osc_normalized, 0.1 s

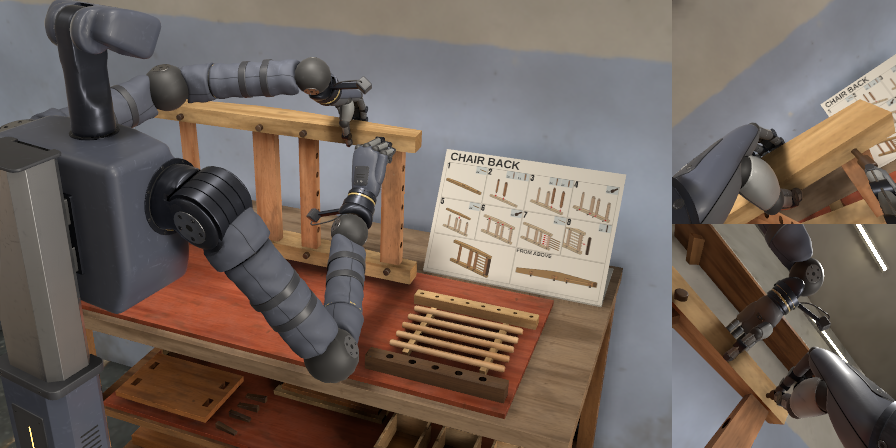R 624 -214 364, 100 2 3, -3 18 98, 0, tips 14 40 124, 17 50 125, 6 44 70, -10 41 62, -21 39 56. L 672 -111 369, 25 -3 -97, -96 -16 -24, 54, tips 15 -11 124, 21 -79 125, 3 -81 125, -12 -82 122, -27 -86 109. Base. Camera -824 -1064 1000, 75 50 -43, 55 -83 -1

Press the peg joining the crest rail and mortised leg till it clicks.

[0.013, 0.003, 0.002, 0.000, 0.000, 0.000, 1.00, 0.000, 0.000, 0.000, 0.000, 0.000, 0.000, 0.001, 0.000, -0.010, 0.000, 0.000, -0.008, 0.000, 0.000, 0.000, 0.000, 0.000, 0.000, 0.000, 0.000, 0.000, 0.20, 0.000, -0.014, -0.010, 0.000, 0.000, 0.000, 0.000, 0.000, 0.000, 0.000, 0.000, 0.000, 0.000, 0.000, 0.000, 0.000, 0.000, 0.000]
